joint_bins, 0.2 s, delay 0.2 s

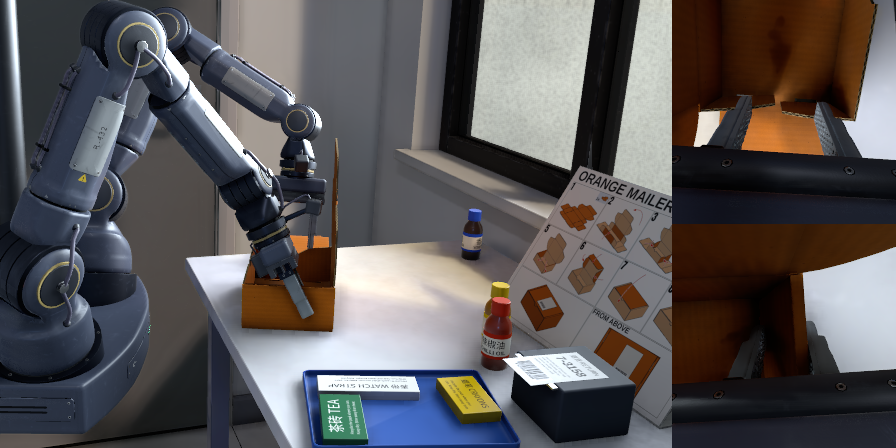R joints -51 36 -19 115 -54 37 78, 450 -52 839, 47 -17 -87, -5 -98 17, 35. L joints 8 21 16 102 -12 61 -79, 429 163 884, -5 -26 -97, -100 6 3, 59. Torso joints 399. Base. Camera 389 -1244 1328, 8 96 -28, 100 -7 5

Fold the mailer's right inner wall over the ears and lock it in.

129 128 129 127 129 128 126 44 128 128 128 128 128 128 128 140 128 128 128 128
